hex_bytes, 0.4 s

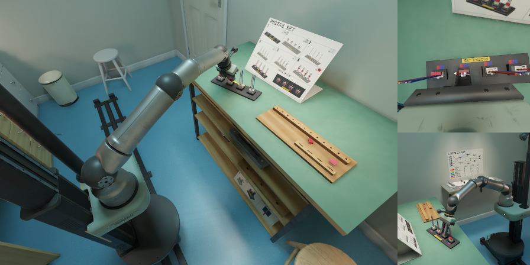R 138 644 927, 32 87 37, 75 0 -66, 24. Base. Camera 697, -6 77 64, 100 8 0

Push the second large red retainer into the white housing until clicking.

81D80E7C7800800800FF2800800800
